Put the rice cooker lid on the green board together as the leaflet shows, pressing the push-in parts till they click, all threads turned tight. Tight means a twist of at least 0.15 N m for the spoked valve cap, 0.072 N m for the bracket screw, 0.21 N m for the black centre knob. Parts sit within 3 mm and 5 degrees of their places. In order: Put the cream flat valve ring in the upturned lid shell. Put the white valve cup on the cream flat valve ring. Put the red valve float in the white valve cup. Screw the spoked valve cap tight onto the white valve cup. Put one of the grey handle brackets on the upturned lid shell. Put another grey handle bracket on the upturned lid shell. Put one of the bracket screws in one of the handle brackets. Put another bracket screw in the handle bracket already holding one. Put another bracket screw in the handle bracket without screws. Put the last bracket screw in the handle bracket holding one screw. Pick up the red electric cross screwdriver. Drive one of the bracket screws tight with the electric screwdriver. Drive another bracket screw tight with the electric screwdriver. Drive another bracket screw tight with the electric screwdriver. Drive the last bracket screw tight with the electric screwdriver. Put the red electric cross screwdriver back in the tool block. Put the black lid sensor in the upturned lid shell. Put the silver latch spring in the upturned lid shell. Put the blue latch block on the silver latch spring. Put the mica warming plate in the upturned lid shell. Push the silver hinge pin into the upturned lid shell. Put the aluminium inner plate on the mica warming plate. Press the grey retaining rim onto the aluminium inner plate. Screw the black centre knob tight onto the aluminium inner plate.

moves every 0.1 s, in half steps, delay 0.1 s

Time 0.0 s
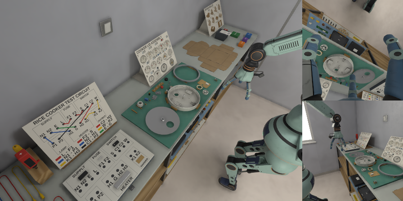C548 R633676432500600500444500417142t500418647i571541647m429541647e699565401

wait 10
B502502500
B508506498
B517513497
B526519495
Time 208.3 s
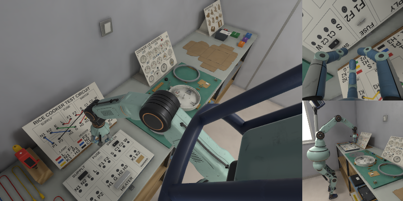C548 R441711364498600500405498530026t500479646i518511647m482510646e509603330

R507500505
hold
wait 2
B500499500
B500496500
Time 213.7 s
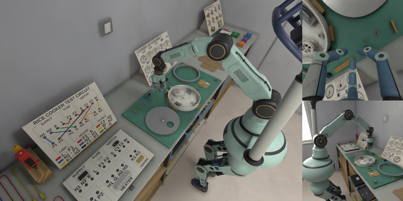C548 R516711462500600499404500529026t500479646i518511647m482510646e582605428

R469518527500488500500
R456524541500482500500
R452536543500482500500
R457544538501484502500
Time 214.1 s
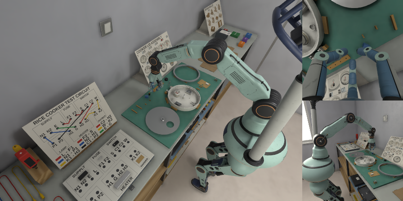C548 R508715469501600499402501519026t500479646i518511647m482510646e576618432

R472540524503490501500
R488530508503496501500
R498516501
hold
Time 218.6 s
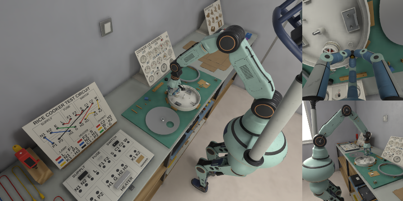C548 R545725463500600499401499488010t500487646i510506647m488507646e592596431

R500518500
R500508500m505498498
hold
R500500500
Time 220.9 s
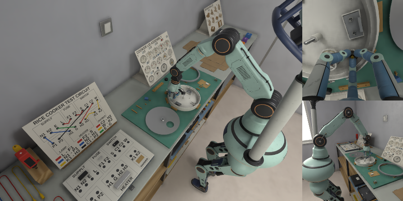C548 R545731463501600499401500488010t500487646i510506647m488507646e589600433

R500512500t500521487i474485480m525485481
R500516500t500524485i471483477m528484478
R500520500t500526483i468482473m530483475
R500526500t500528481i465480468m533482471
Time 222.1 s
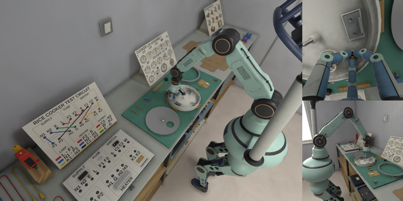C548 R546732463500600499401500488007t500489645i509505646m489505645e589600433

Rt500508496i490494494m510495494
Rt500499500i501500500m499500500
R500504500t500498500i501501500m499501500
hold
hold
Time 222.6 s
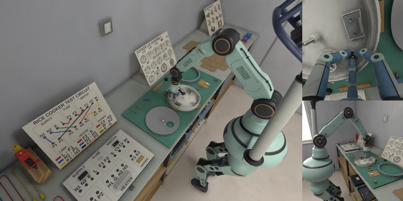C548 R546731463501600499401501488012t500485646i512506646m488506645e589600433

Rt500498500i502501500m498501500
R498504501m497501500
R498502501t500498500i504502500m496502500
R499500498m495502500
R499496498i504503500m495503500
R498494501m496503500
R498492501i503502500
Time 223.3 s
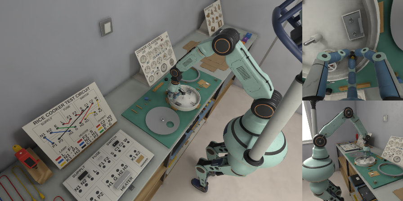C548 R545731463501600499401501488018t500484646i515508646m484507644e589600432

Rt500498500m500501501
hold
Rm502500501
hold
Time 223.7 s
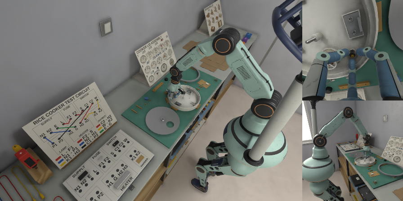C548 R545730463501600499401501488021t500482646i517509646m484509645e590599432

R500498500
R502488499
R503474501i500501501m500500501
R510452506500504500500t500499501m499501501
R523440515500510500500t500492501i506504501m493504501
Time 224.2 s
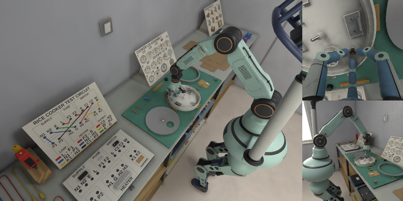C548 R546724463501600499401501490022t500482646i517510646m484509646e593595431

R555456532500520500500
R582480550500530500500
R596494559500536500500
R602498562500538500500m499501500
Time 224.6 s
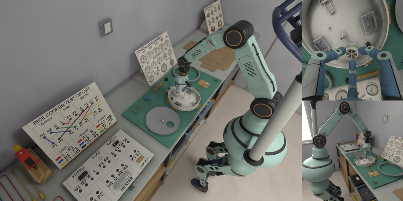C548 R562718473500600499401501510036t500474647i523513647m478512647e603589433

R604500561502538499500
R605500563501538497500
R602500562501538497500
R605500563502538499500
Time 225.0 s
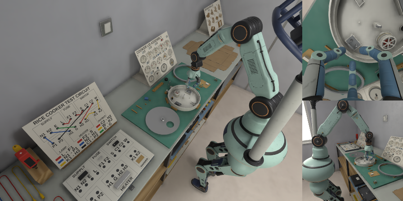C548 R585717487500600499408501539036t500474647i523513647m477513647e613588440

R605500563502538499500
R604500561502538499500
R601500560501538497500
R602500562501538497500
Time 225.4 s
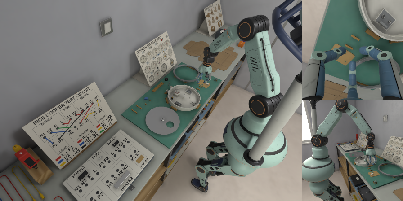C548 R610717503500600499425501566036t500474647i523513647m477513647e623589447

R603498564502538499500
R603498564500538500500
R598500560502536499500
R591502554502532499500
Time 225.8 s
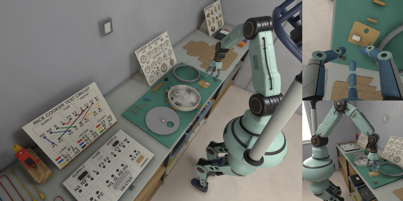C548 R630717515500600499444500583036t500474647i523513647m477513647e634592454

R576508546502528499500
R559518535501522497500
R533524521501512497500
R514524509502506499500
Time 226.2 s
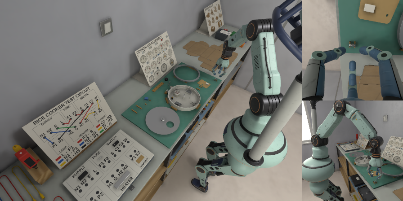C548 R643721523500600499459501591037t500474647i523513647m477513647e640598460

R503514501
hold
hold
hold
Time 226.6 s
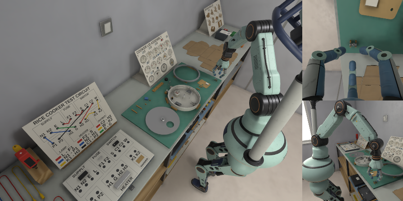C548 R643722523501600500460500591037t500474647i523513647m477513647e641598461

R498512501
R498522501498502501500
R498530501498504501500
R500532500
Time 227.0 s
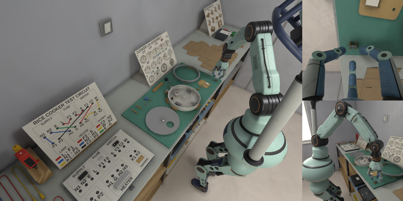C548 R643726523500600499461501592037t500474647i523513647m477513647e641601463

R500530500
R500524500
R500514500
hold
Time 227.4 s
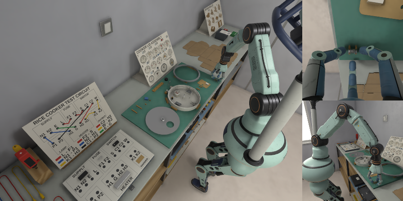C548 R643732523500600499461501592037t500474647i523513647m477513647e641604465

hold
Rt500505500i495498500m505498500
hold
Rt500505500i495497500m504497500
Rt500505500i495497500m504497500
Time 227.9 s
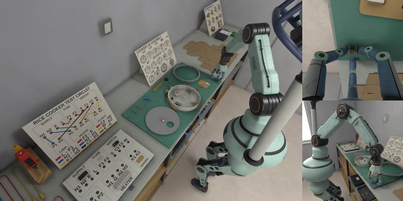C548 R643732523500600499461501592027t500479647i518511647m482511647e641604465

Rt500502499i497498499m503498499
Rt500504498i494496497m506497497
hold
Rt500505498i494496497m504498498
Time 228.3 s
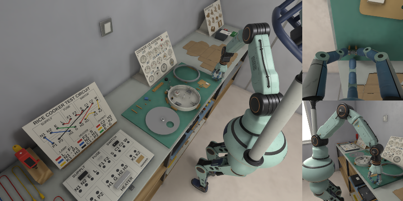C548 R643732523500600499461501592021t500480646i517510646m487508645e641604465

Rt500505499i495496498
R500500500
Rt500504499
R500498500
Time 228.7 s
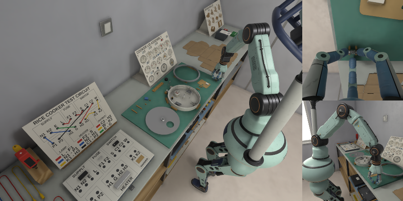C548 R643732523500600499461501592019t500481646i516511647m488507644e640604465

R500486500
R499472498
R490452489
R478440475
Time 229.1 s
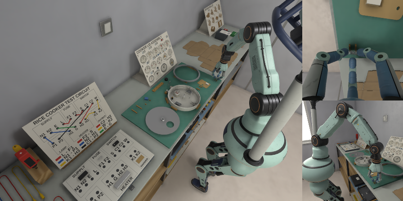C548 R642725522500600500461500592019t500481646i516511646m488507644e640600462

R453456448i496494497
R428478422
R417494410
R417498408i497494498
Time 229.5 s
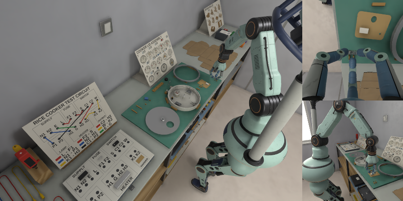C548 R626719504501600500461500592019t500481646i515511646m488507644e633590451

R417500405
R417500405
R416500406
R417502408
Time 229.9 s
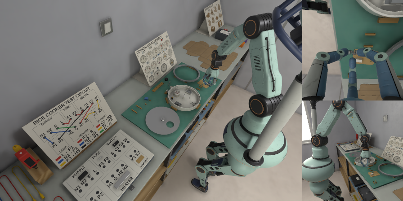C548 R611719486501600500461500592019t500481646i516511646m488507644e624583440

R416502406
R417500408
R417502410
R427506419
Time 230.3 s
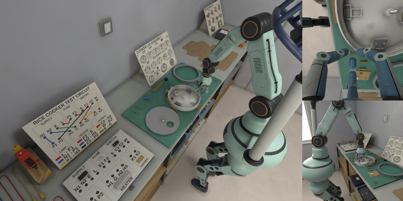C548 R592719466501600500461500592019t500481646i516511646m488507644e615580430

R444522439
R461536459i498494498
R480540479
R492532493
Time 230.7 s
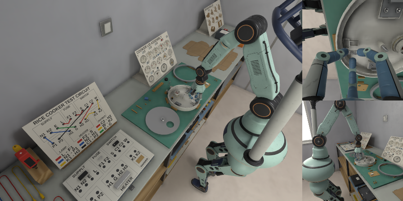C548 R584726456501600500461501592019t500481647i517510646m488507644e608584429

R498520501
R500508500
R500502500
hold
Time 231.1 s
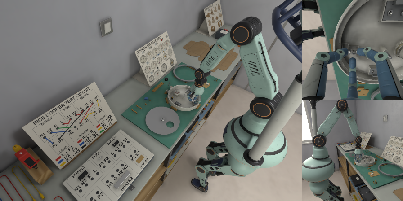C548 R583728455500600499461501592019t500481646i517510646m488507644e606585431

hold
R498502501
R498506501
R496508502
R496506500500502500500
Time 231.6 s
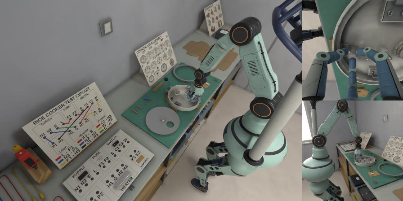C548 R583730456500600499461501592019t500481646i517510646m488507644e606586432

R497504499
hold
hold
hold
R502504499497500499500
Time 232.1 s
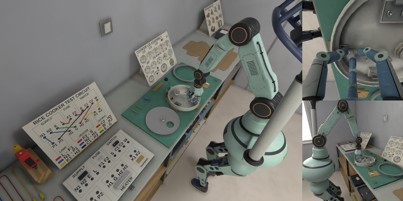C548 R583730456500600499462501592019t500481646i517510646m488507644e605587432

R502506499i497496498
Rt500501499i499499499
Rt500499500i501500500m499501500
R500500500t500497500i503501500m497502500
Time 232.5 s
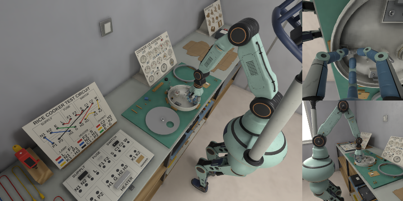C548 R583731455501600498462502592020t500480646i517511646m488507644e605587433

Rt500496500i504502500m496502500
hold
Ri501501500m496502501
Rt500499500m496503502
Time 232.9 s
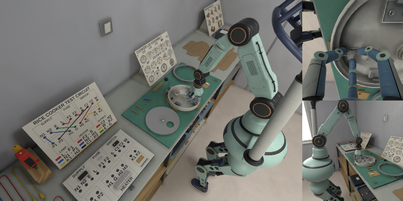C548 R583731455501600498462502592028t500476646i521512646m485509644e605587433

Rm495503502
Rm496502502
hold
hold
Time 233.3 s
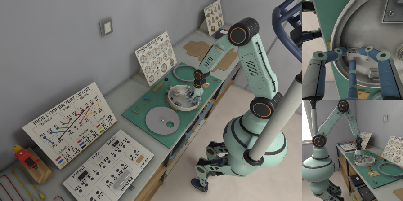C548 R583731455501600498462502592032t500476646i521512646m480512646e605587433

R500488500
R500472500
R493448499500496500500
R478434500500490500500t500496500i504502500m496502500
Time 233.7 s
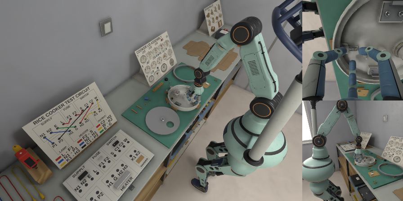C548 R582724455500600498461502592032t500476646i521512646m479512646e608583429

R445452499500476500500
R412478500500462500500
R388494501500452500500
R380500499498448501500
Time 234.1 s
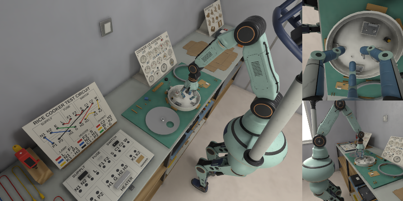C548 R561718455501600499434502575040t500472646i525514646m476514646e604584425

R376500499498444501500
R376500499501444502500
R376502499501444502500
R378502500499446503500
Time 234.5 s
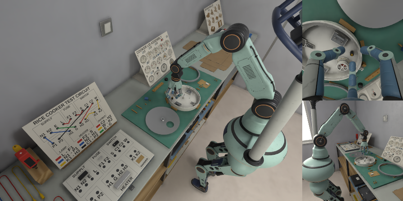C548 R537718455502600499411502546041t500472646i525514646m476514646e590594425

R377500501499446503500
R377500501499444503500
R386502498499448503500
R398502499500456504500
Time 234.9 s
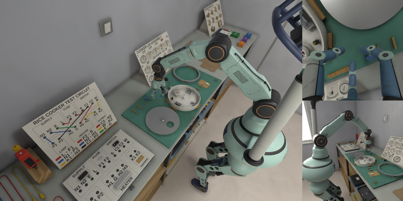C548 R511718455502600498400502506041t500472646i525514646m476514646e577609425

R415506501502464504500
R437512501501472502500
R462518501501484502500
R482522500501492502500
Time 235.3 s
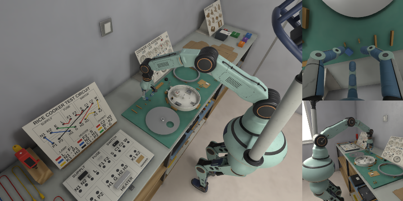C548 R497720455501600499401501485041t500472646i525514646m476514646e570622425

R495516498
hold
hold
hold
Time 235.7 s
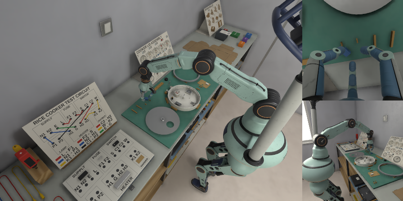C548 R496722454501600499401501483041t500472646i525514646m476514646e569624425

hold
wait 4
R501500502500504500500t500496500i503502500m496502500
R500502504500512500500
R500504504500524500500m497502500
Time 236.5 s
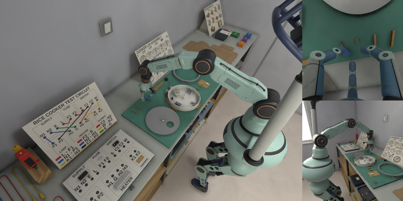C548 R496722455501600499401500486044t500470646i526515646m474515646e569624425

R501508506500534500500
R503510510500546500500i501500500
R504512512500556500500
R504512512500560500500
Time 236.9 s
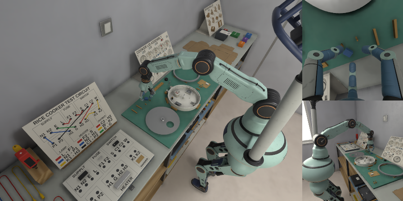C548 R496724457500600499402501521048t500468646i528516647m472516647e569626426

R504512512500560500500
R501510511500550500500
R502510508500538500500
R500518504500524500500
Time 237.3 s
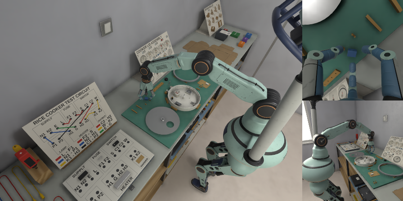C548 R497726459500600499416501554048t500468646i528516647m472516647e569627428

R501526502501512502500
R500528500
R500524500
R500514500
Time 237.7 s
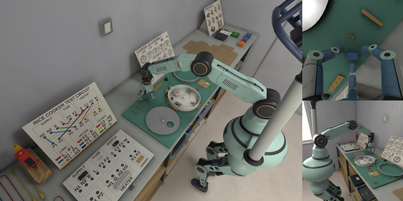C548 R497732459500600499421500561048t500468646i528516647m472516647e568630428

hold
hold
R500500496
R500500491
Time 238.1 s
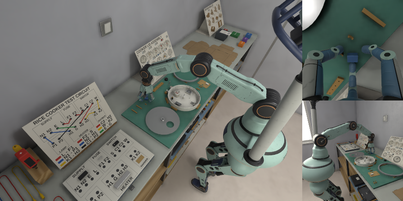C548 R497733459499600499421500561048t500468646i528516647m472516647e568630428

R499498489
R498498492
R499494494
R499492494
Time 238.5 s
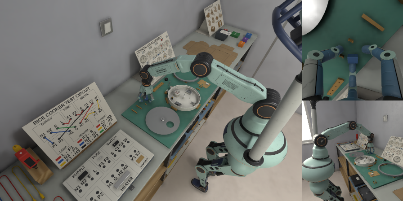C548 R497732457500600499421500561048t500468646i528516647m472516647e568629427

R499492494
R499492494
R499492494
R500494491
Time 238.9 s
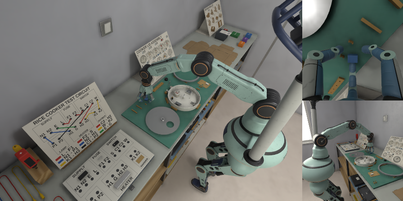C548 R497730455499600499421500561048t500468646i528516647m472516647e568628426

R500494491
R498494492
R498494492
R499494489
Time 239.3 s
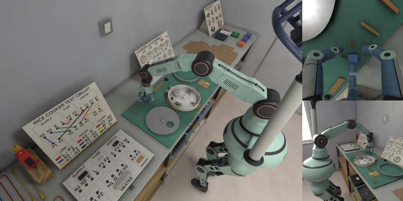C548 R496729453500600499421500561049t500468646i528516647m472516647e568626425

R499496489
R498496492
R499492494
R499488494
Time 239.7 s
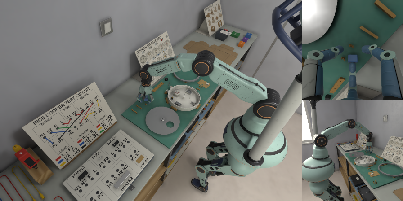C548 R496728452499600499421500561049t500468646i528516647m472516647e568625424

R500484496
R502480499
R500486500
hold
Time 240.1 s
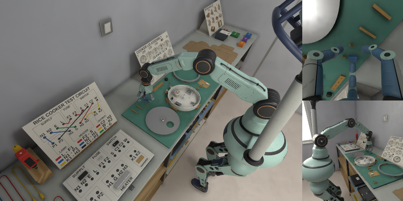C548 R496724451499600499421500561049t500468646i528516647m472516647e569623424

hold
hold
R501500502499494498500
R501500502499488498500
R501502502500478500500
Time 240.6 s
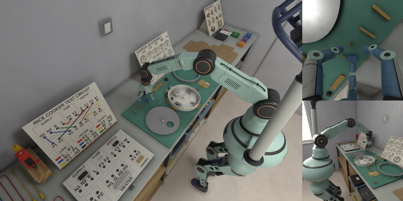C548 R496724451500600499418501557049t500468646i528516647m472516647e569623424

R500502504501466502500
R501502506500454500500
R501502506500444500500
R499502507500430500500
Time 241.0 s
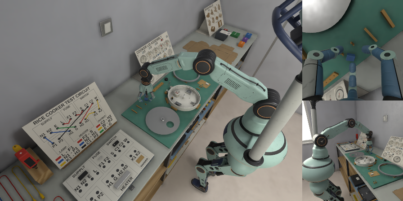C548 R496725452500600499405501533049t500468646i528516647m472516647e569624424

R500502509500420500500
R501504511500414500500
R503506510500412500500
R502506508500412500500
